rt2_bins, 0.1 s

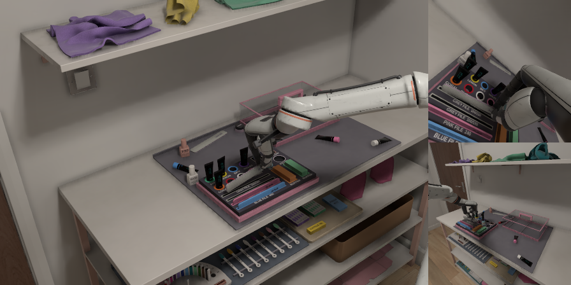R 679 85 112, 5 -16 -99, 87 -47 12, 0, tips 21 53 176, 24 72 178, 9 64 89, -15 61 80, -31 59 72. Base. Camera 153 1184 931, 45 -72 -52, -86 -51 -5

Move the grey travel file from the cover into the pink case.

0 128 128 123 127 126 124 255 128 128 128 128 128 128 128 128 128 128 128 128 128 128 128 128 128 128
